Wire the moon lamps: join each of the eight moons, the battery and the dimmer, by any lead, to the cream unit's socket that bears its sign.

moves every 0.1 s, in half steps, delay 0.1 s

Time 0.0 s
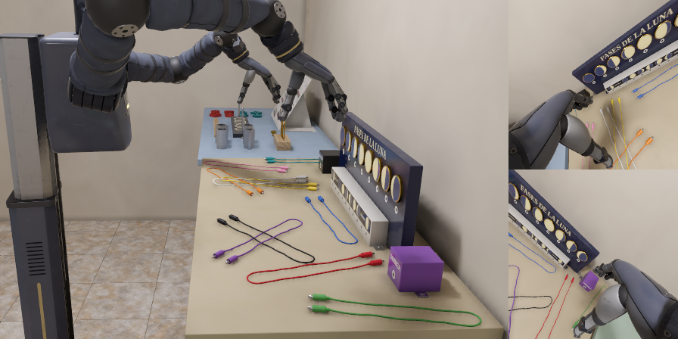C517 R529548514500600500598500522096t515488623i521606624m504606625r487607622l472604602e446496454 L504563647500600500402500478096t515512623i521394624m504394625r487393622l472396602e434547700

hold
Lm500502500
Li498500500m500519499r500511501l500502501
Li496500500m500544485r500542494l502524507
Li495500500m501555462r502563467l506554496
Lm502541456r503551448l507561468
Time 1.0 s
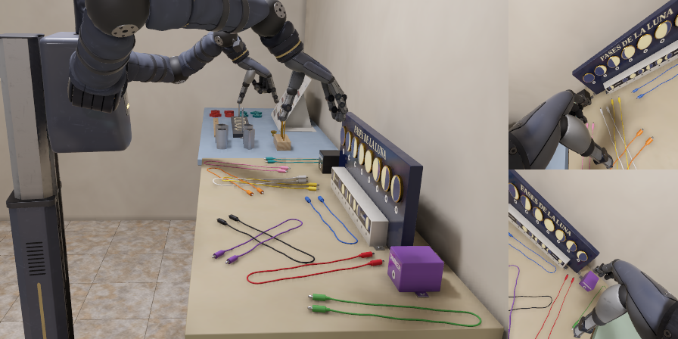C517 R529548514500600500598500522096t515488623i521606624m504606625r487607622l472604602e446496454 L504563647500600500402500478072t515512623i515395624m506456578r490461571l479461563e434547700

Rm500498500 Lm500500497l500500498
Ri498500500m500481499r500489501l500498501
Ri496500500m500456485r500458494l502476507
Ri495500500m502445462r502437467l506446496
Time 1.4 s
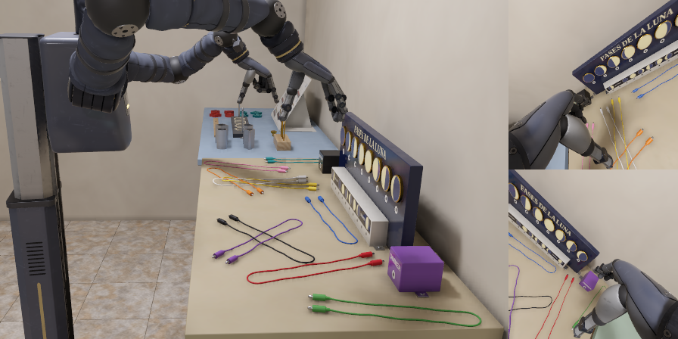C517 R529548514500600500598500522096t515488623i520606624m504594625r487599622l472602603e446496454 L504563647500600500402500478072t515512623i515394624m506456575r490460567l479461560e434547700

Rm502459456r503449447l507439468
Ri498500500m502482469r502477457l505461455
Rl501489465
Rm500499494r500500496l500500486
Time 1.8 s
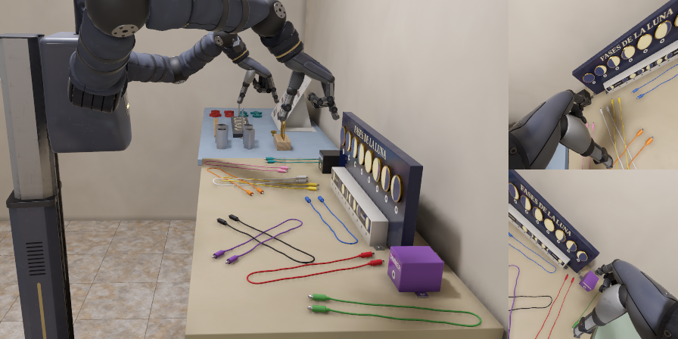C517 R529548514500600500598500522071t515488623i516605624m506544580r490540572l479537570e446496454 L504563647500600500402500478072t515512623i515394624m506456575r490460566l479461560e434547700

Rm500500495r500500498l500502495
R500496500r500500498l500501497 L500496500
R500484500r500500498e500484500 L500484500e500484500
R500468500r500500498l501500498e500466500 L500468500e500466500
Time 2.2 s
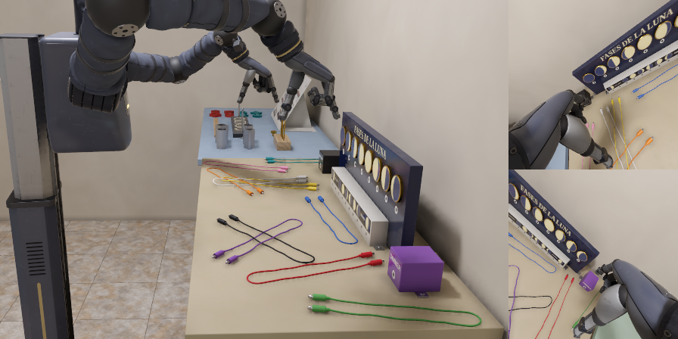C517 R529548514500600500598500522072t515488623i515605624m506543574r490540569l478539561e446496454 L504562647500600500402500478072t515512623i515394624m506456575r490460566l479461560e434547700

R500454500r500500498e500456500 L499454501e500456500
R497446500e499454501 L497446500e503454500
R497452500r500501499e499456501 L499452499e501456499
R500458500r500501499e500458500 L500458500e500458500
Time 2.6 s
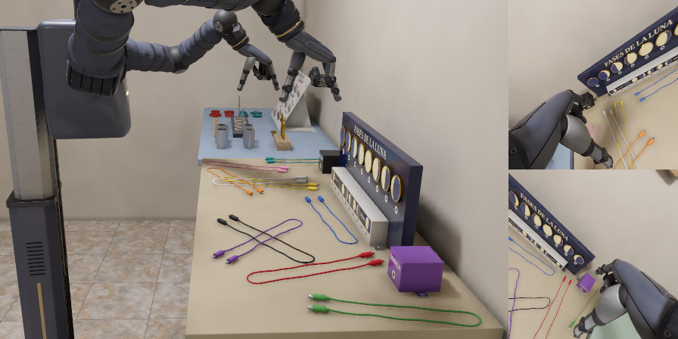C517 R529537514500600500598500522072t515488623i515605624m506543574r490540567l479539560e446487454 L504552647500600500402500478072t515512623i515394624m506456575r490460566l479461560e434538700

R501460501e500460500 L501460501e500460500
R501460501e500462500 L500462500e500462500
R500462500e500462500 L500464500e500464500
R499464499e500462500 L500464500e500462500
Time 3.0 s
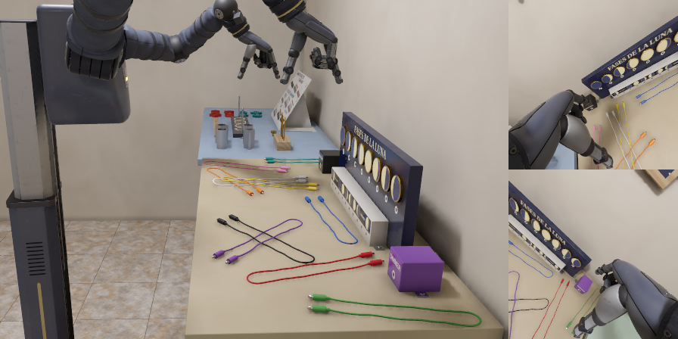C517 R529528514500600500598500522072t515488623i515605624m506543574r490540566l479539560e446478454 L504543647500600500402500478072t515512623i515394624m506456575r490460566l479461560e434529700

R500470500e501464499 L500470500e497464500
R500482500e503474497 L500482500e496476501
hold
L500500500
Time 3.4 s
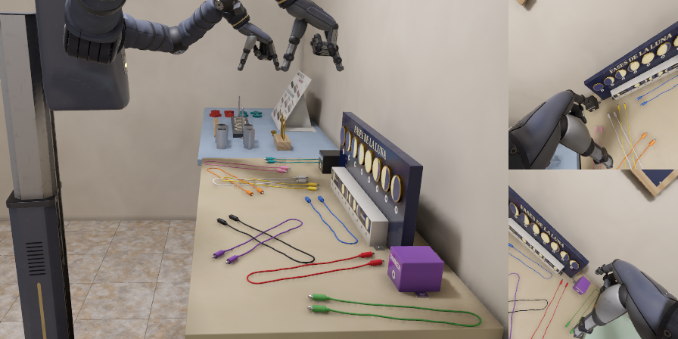C517 R529523514500600500598500522072t515488623i515605624m506543574r490540566l479539560e446471454 L504538647500600500402500478072t515512623i515394624m506456575r490460566l479461560e434522700

hold
hold
R497502500t500501500i500499500 L499500501t500499500i500501500
R493516498t500509502i500491502 L494512508t500491502i500509502
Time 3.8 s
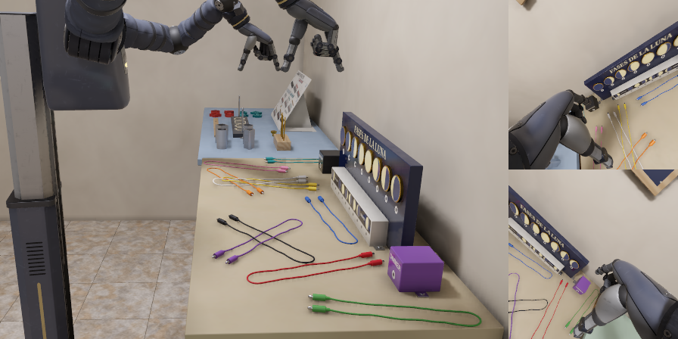C517 R529523514500600500598500522072t515488623i515605624m506543574r490540566l479539560e446471453 L505538647500600500402500478072t515512623i515395624m506456575r490460566l479461560e434522700

R487534495t500512501i500488501 L490528518t500488501i500512501
R480554491500502500500t500514499i500485496 L484546529500498500500t500486499i500515496
R475572488503504500500t500511495i500488492 L478558538499496499500t500489495i500512492
R469588485504508502500t500511489i501486483 L475570546497496500500t500489489i501514483
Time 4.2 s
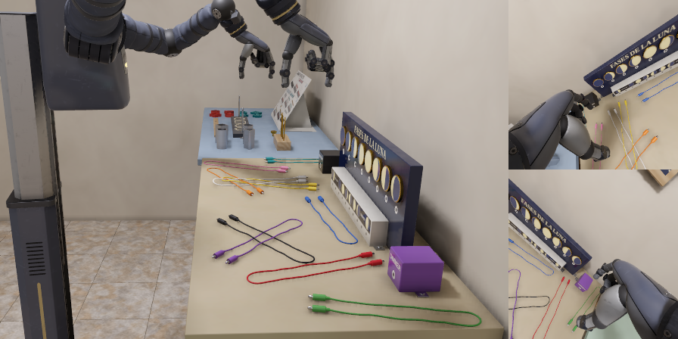C517 R526533513500600500598500521049t515502624i516589623m506543574r490540566l479539560e445474451 L502546652500600500403500477049t515498624i516411623m506456575r490460566l479461560e428525702

R467598482504510502500t501512484i501489486 L470580550496494498500t501488484i501511486
R464600482506514500500t501511487i501490491 L467584553494488497500t501489487i501510491
R464600482508520500500t501512492i501490498 L466582551493486498500t501488492i501510498
R467588485511522500500t500510497i500495500e477576478 L463570543493486498500t500490497i500505500
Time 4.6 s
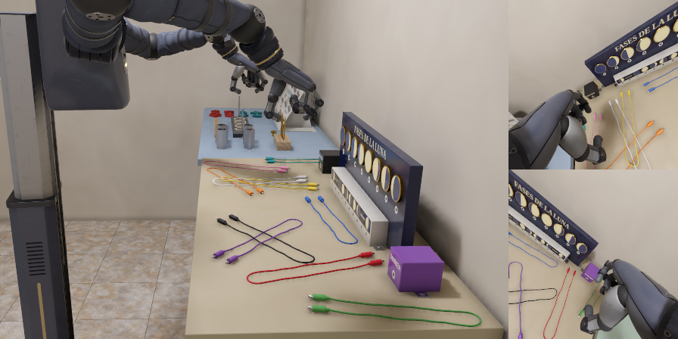C517 R518554509499600505599500511027t517517608i517574607m506543574r490540566l479539560e442490444 L495563663501600496404500471027t517483608i517426607m506456575r490460566l479461560e411529708

R471576486511522500500t500508499i500495500e482518492 L459556536493484498500t500492499i500505500
R469570485511524500500t500501500i500498499 L455552534492482497500t500499500i500502499
R457580480514530500500t501506498i502489496m500500498r500500497l500500498 L441556536489476494500t501494498i502511496m500500497r500500497l500499498
R446586474517538498500t500501500i500498500m500500501r500500499l500499500 L425556537487470493500t500499500i500502500m500500499r500500499l501500500
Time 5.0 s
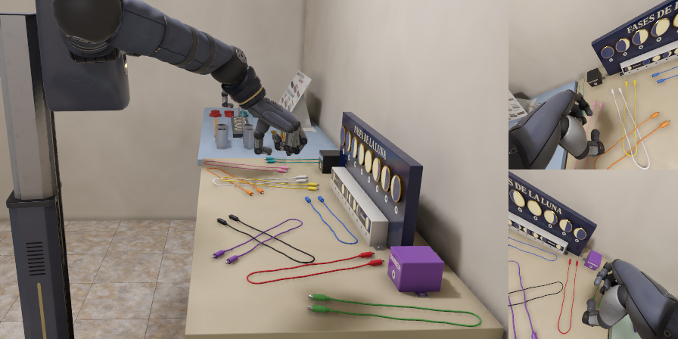C517 R511572506501599515600500493016t517525606i517568607m506543574r490540566l479539559e438498441 L486577671504599490409500458016t517475606i517432607m506456574r490460566l479461560e396526711

R440582471519540496500t501502500m500500501l500500501 L414550531486464491500t501498500m500500501
R441570470517538495500t501506498i501495499m500500499r500500499l501500500 L410546527485462490500t501494498i501505499m501500500r499500500l501500500
R447558473514532495500t500500501i500501501m500501500r500500501l500500501 L414542523485466490500t500500501i500499501m500500501r500500501l500500501
R455548479513526496500t500499501 L424538522488468490500
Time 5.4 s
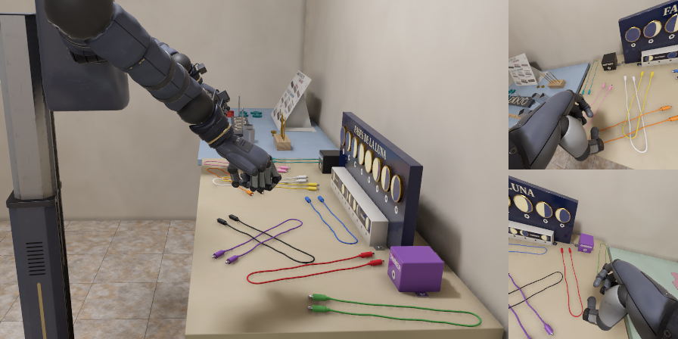C517 R499588500510596526594500466007t518531605i518562606m506543573r490540565l479539559e435497441 L467588678515597482423500436007t518469605i518438606m507457573r490460565l479461559e379514711

R467538485509518497500m500500501 L436532519489472491500
R475526488506512497500 L444526517492478491500t500501500
R486514494 L456522514495484494500
L469516510497490497500
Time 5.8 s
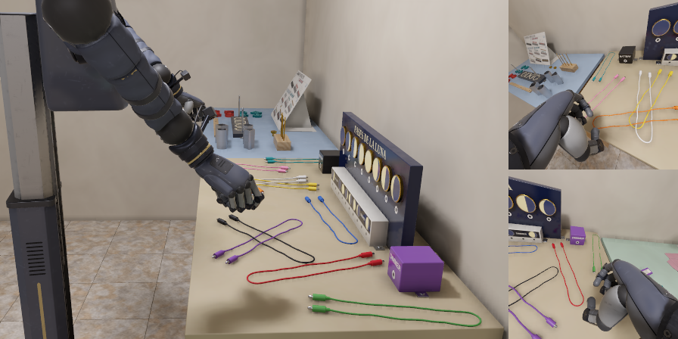C517 R492596497516594531589500454012t518528606i518566608m506544574r490540566l478539560e435498440 L454594681526594479436500423012t517472607i518434608m506457574r490460566l479461560e372503709

L484508507
R501500499 L496502501500498500500
hold
hold
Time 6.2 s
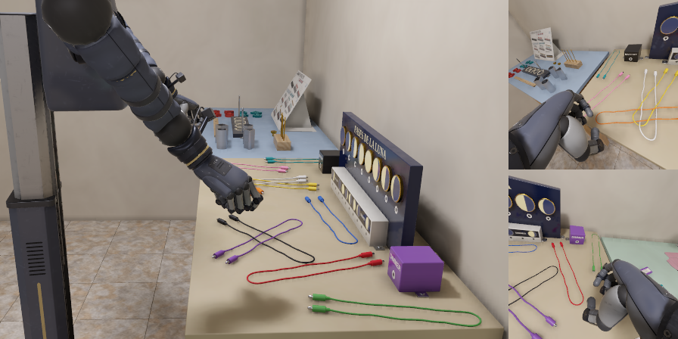C517 R492596497516594531589500454012t518528606i518566608m506543574r490540566l478539560e435498440 L451596682527594479439500421012t517472606i518434608m506457574r490460566l479461560e371501709

B500500502
B500500511
B500500525
R500498503 L500500503 B500500531
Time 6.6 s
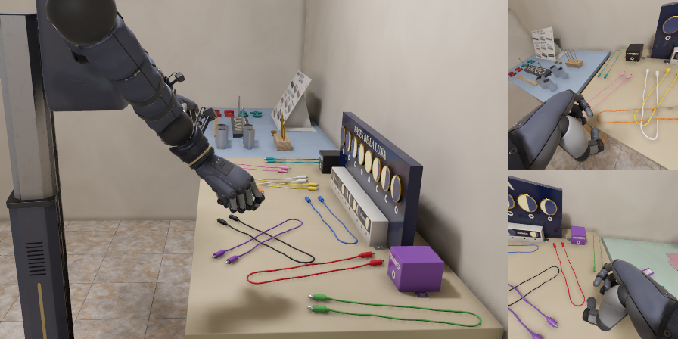C517 R494596499515594531590500456012t518528606i518566608m506543574r490540566l478539560e436498441 L449596683528594480441500419012t517472606i518434608m506457574r490460566l479461560e370501709

B500500522
B504500507
R500500497 B514500499
B529500498
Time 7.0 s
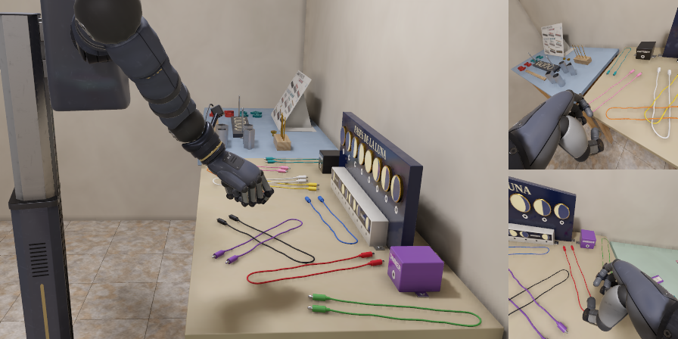C517 R498595506514594532592500461012t518528606i518566608m506543574r490540566l478539560e445498444 L443596687529594481445500416012t517472606i518434608m506457574r490460566l479461560e361501708

B542500499
B552500500
B557500500
B557500500
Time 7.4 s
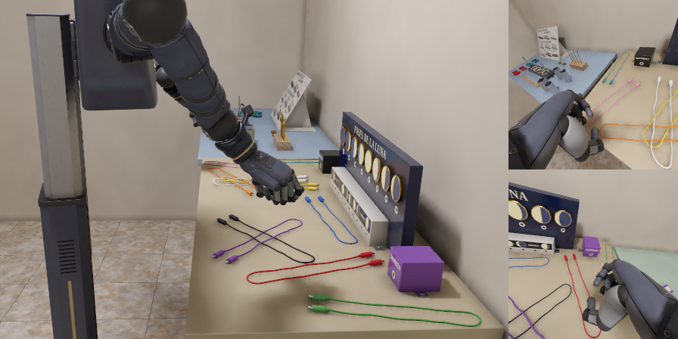C517 R517596511514594532592500461012t518528606i518566608m506543574r490540566l478539560e461498449 L463596693529594481445500416012t517472606i518434608m506457574r490460566l479461560e378501712

B552500500
B544500500
B532500500
L496498498 B517500500
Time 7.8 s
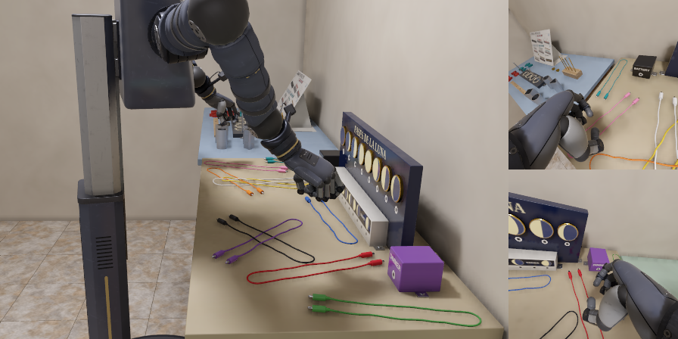C517 R538596517513594532592500461012t518528606i518566608m506543574r490540566l478539560e483498456 L484596699528594481445500416012t517472606i518434608m506457574r490460566l479461560e400501719

B505500495
B499500481
R492498497 B499500463
R499502496 L502500496 B500500449
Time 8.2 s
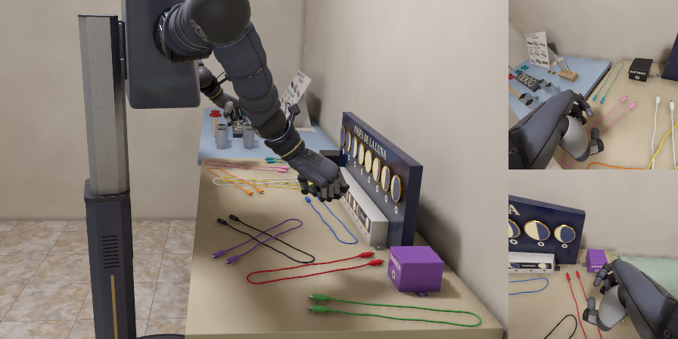C517 R537595514515594531591500458012t518528606i518566608m506543574r490540566l478539560e484498456 L489596697528594480442500418012t517472606i518434608m506457574r490460566l479461560e407501721

L509502497 B500500443
B500500445
B500500455
B500500471
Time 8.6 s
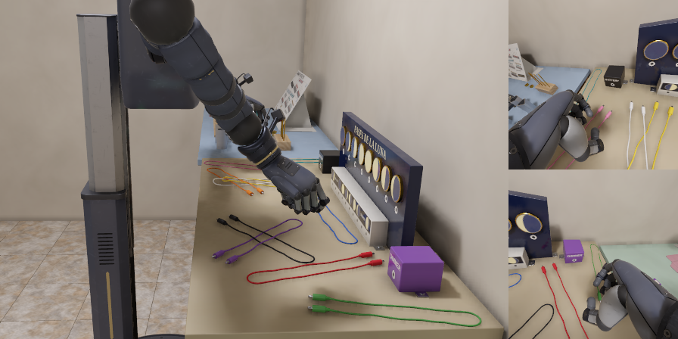C517 R525596497519594528582500443012t518528606i518566608m506543574r490540566l478539560e463498449 L509596685524594476429500429012t517472606i518434608m506457574r490460566l479461560e430502723

hold
R503498503 L498500504
R504500504
hold
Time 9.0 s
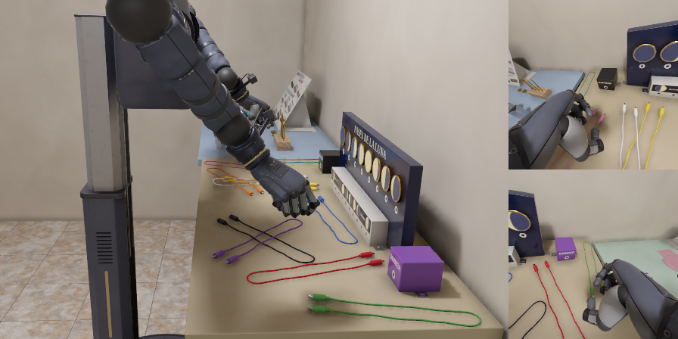C517 R522596494521594528580500440012t518528606i518566608m506543574r490540566l478539560e455498447 L511596683524594475427500432012t517472606i518434608m506457574r490460566l479461560e437501723

hold
hold
hold
hold
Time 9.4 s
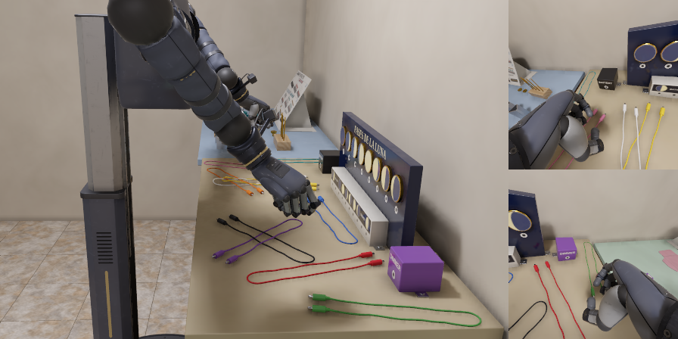C517 R522596494521594528580500440012t518528606i518566608m506543574r490540566l478539560e456498447 L511596683524594475427500432012t517472606i518434608m506457574r490460566l479461560e437501723

R512508510500502500500
R526516519500504500500
R539526529500510500500
R550532535500516500500
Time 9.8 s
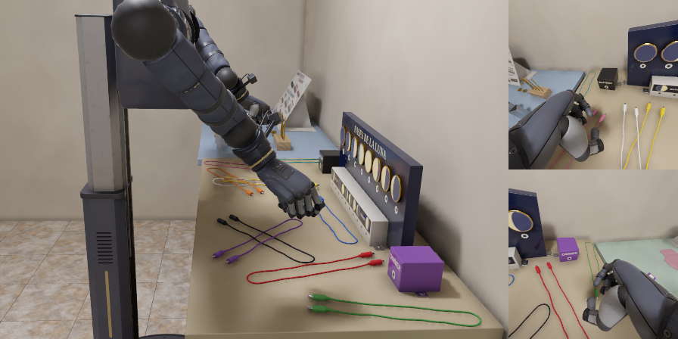C517 R526598497521594527579500439012t518528606i518566608m506543574r490540566l478539560e457504446 L511596683524594475427500431012t517472606i518434608m506457574r490460566l479461560e437501723

R558538544500522500500
R565542552499528499500
R569546556500534500500
R570546557500538500500
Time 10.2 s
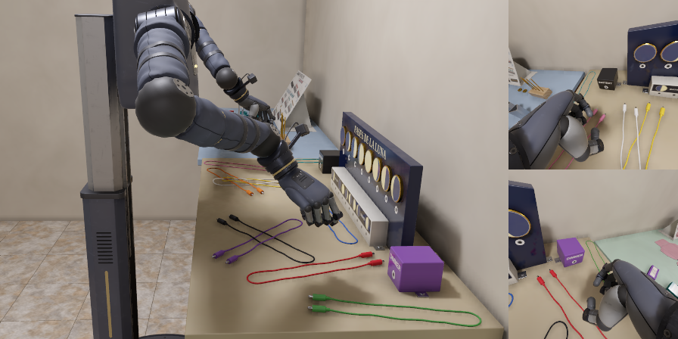C517 R539607507526594523566500425012t518528606i518566608m506543574r490540566l478539560e463534450 L511596683524594475427500432012t517472606i518434608m506457574r490460566l479461560e437501723

R569546556500536500500e567620588
R566546556500534500500e565596593
R561544550499530499500e555574588
R551542543499524499500
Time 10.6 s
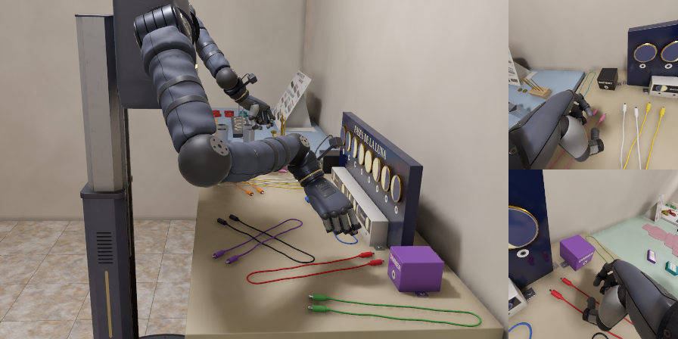C517 R554617519531594515544501410012t518528606i518566608m506543574r490540566l478539560e477561469 L511596683524594475427500432012t517472606i518434608m506457574r490460566l479461560e437501723

R540538531500516500500
R530538524500512500500
R519532512
R510526505
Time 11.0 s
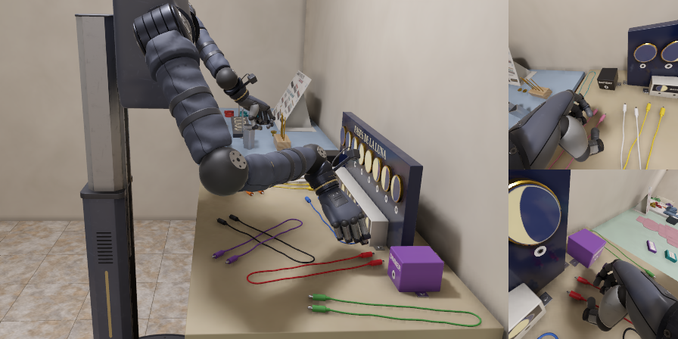C517 R562626525532594511533500405012t518528606i518566608m506543574r490540566l478539560e485571484 L511596683524594475427500431012t517472606i518434608m506457574r490460566l479461560e437501723

R504514502
hold
hold
R505508506
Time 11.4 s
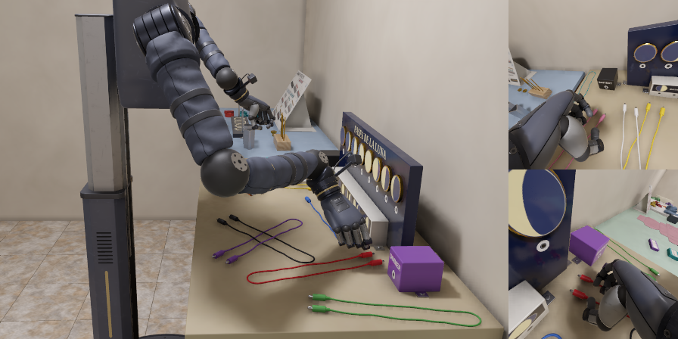C517 R563629526532594511533500405012t518528606i518566608m506543574r490540566l478539560e485572486 L511596683524594475427500432012t517472606i518434608m506457574r490460566l479461560e437501723

R512518510
R514524512
R515526510
R513524507
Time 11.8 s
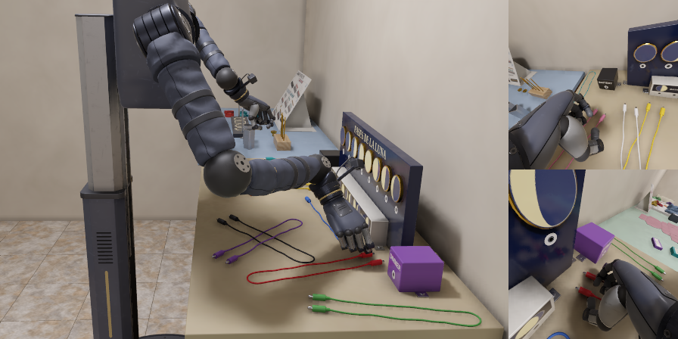C517 R566633528532594511533500405012t518528606i518566608m506543574r490540566l478539560e487573489 L511596683524594475427500432012t517472606i518434608m506457574r490460566l479461560e437501723

R507520504
R503516503
R501512501e506498500
Re506498497
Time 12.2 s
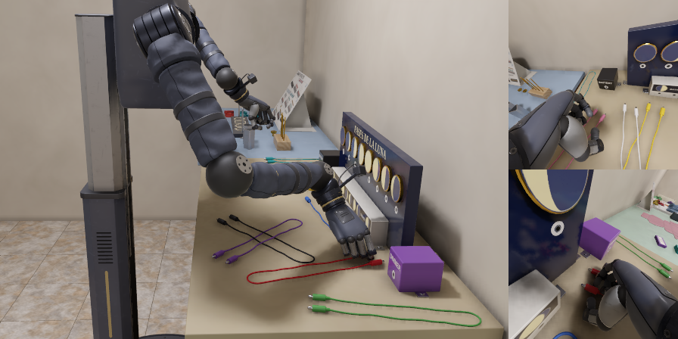C517 R567637529532594511533500405012t518528606i518566608m506543574r490540566l478539560e487575492 L511596683524594475427500432012t517472606i518434608m506457574r490460566l479461560e437501723

hold
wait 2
R500500497t500505500i500495500
R502500496
R502500493i501495500
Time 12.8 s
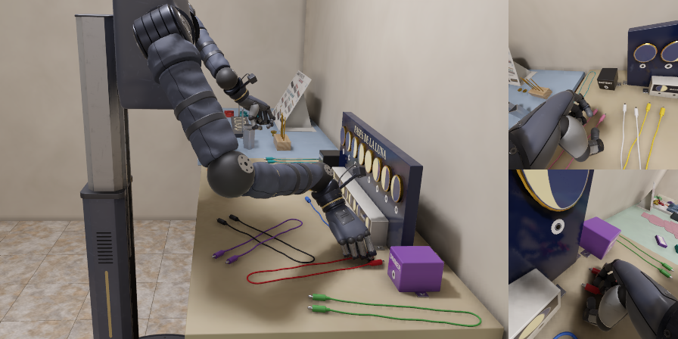C517 R568637529532594511533500405010t518529607i518565608m506543574r490540566l478539560e488575492 L511596683524594475427500432012t517472606i518434608m506457574r490460566l479461560e437501723

Rt500502500i501495500
R500500497i501495500
Rt500501500i500495500
Rt500498499i500499499
